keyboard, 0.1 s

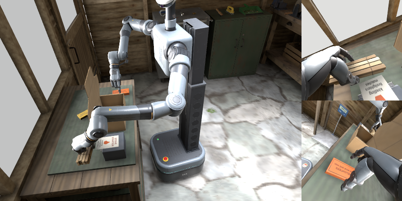R -283 826 1210, 1 100 -4, 2 -4 -100, 60, tips 17 -6 124, 28 98 125, 6 44 75, -13 40 67. L -369 777 638, -5 96 27, 98 0 19, 32, tips 16 -12 124, 26 -77 125, 6 -44 67, -13 -40 59. Base. Camera 893, -4 62 78, 100 7 0

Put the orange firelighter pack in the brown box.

L> d17 r10 w7 x15 thumb 0 0 -1 middle 0 0 -1
